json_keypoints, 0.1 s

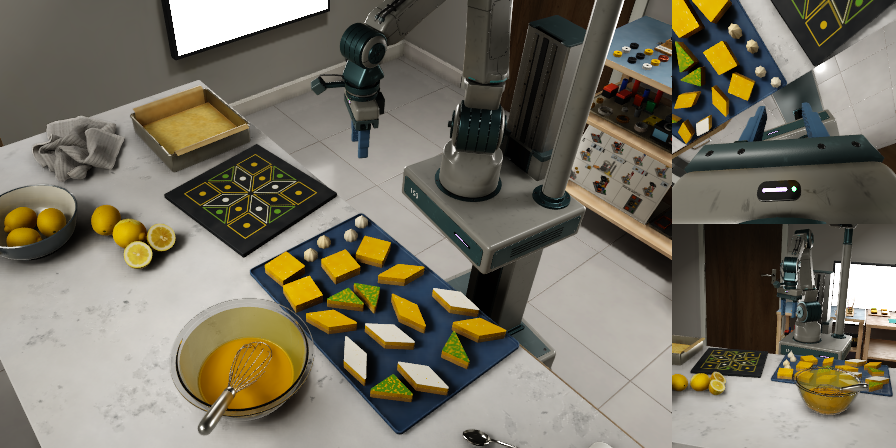R 378 -7 213, 0 -1 -100, -31 -95 1, 51. Base. Camera 975 954 1004, -36 -65 -67, -87 49 1
{"arm": {"points": [378.1, -6.7, 333.3, 388.8, 26.3, 213.1, 367.3, -40.9, 213.4]}, "base": [0.0, 0.0, 0.000]}

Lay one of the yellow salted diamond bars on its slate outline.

{"arm": {"points": [380.4, 36.6, 304.2, 393.9, 69.6, 184.3, 367.7, 4.1, 184.1]}, "base": [0.0, 0.0, -0.001]}
